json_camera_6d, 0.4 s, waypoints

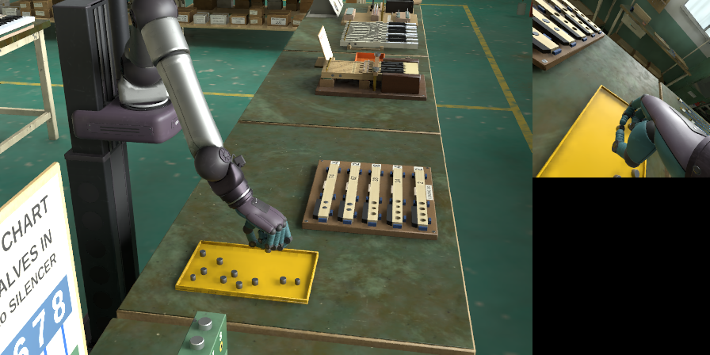R 5 161 1435, 0 91 42, 97 9 -21, 2, tips 18 33 106, 19 58 108, 7 44 65, -10 40 59, -21 40 53. Base. Camera 1621, 0 -91 -42
{"arm": {"position": [0.005, 0.161, 1.435], "rotation": [0.225, -0.410, 0.884, 0.974, 0.091, -0.206], "gripper": 0.002, "thumb": [0.018, 0.033, 0.106], "index": [0.019, 0.058, 0.108], "middle": [0.007, 0.044, 0.065], "ring": [-0.010, 0.040, 0.059], "little": [-0.021, 0.040, 0.053]}, "base": [0.000, 0.000, 0.000]}

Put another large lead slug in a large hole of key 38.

{"arm": {"position": [0.085, 0.127, 1.507], "rotation": [0.218, -0.413, 0.884, 0.976, 0.088, -0.200], "gripper": 0.000, "thumb": [0.018, 0.036, 0.105], "index": [0.019, 0.054, 0.106], "middle": [0.007, 0.044, 0.066], "ring": [-0.011, 0.042, 0.059], "little": [-0.021, 0.041, 0.053]}, "base": [0.001, 0.000, -0.001]}
